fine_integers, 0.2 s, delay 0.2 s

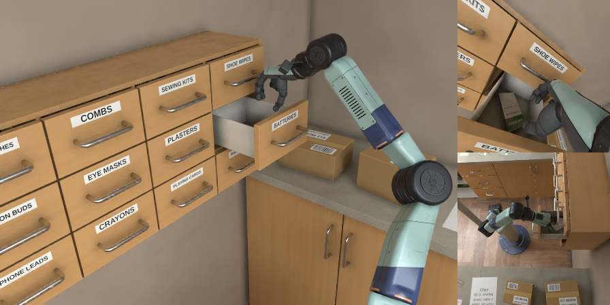R 175 -545 1343, 22 -20 -95, 57 -76 30, 46, tips 15 16 124, 24 77 125, 6 77 125, -10 40 66, -22 40 60. Camera 327 602 1785, -3 -89 -46, -100 5 -4
17469,-54451,134269,27145,9214,2149,4588,1511,1625,12439,2371,7689,12541,604,7735,12520,-961,4028,6619,-2160,3955,5952

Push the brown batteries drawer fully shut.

17254,-54253,134786,26887,9396,2185,4602,1526,1604,12439,2391,7624,12562,679,7729,12517,-962,4029,6633,-2127,3978,5962
